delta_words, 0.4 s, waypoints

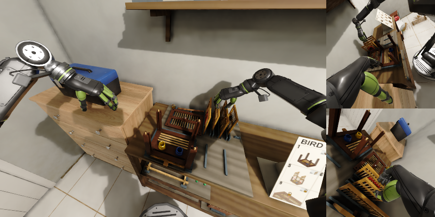R 339 412 473, 5 99 15, -97 2 22, 26, tips 15 26 125, 21 67 125, 4 68 126, -12 68 122, -28 70 110. L -256 291 327, 0 100 0, -100 0 -9, 96, tips 15 12 123, 21 -106 124, 4 -106 125, -13 -107 122, -28 -104 102. Base. Camera 1426, 0 67 74, 100 0 0

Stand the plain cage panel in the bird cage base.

R right 49 down 10 away 11 tipaway 1 close 1t500501499i500500500m500500500r500500500l500500500 L right 0 tipaway 0 B500500500
